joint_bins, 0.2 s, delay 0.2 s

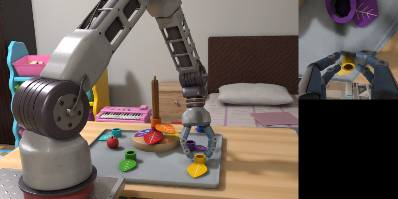R joints 28 44 105 -19 47 59, 685 -285 36, -32 -10 -94, 30 -95 0, 38, tips 18 -27 146, 18 27 146, -18 27 146, -18 -27 146. Torso joints 417. Base. Camera -424 -379 504, 94 21 -25, 21 -98 -3

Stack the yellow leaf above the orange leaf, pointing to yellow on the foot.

128 128 128 128 128 128 45 128 130 128 128 126 128 128 129 128 128 127 128 128 128 128 128
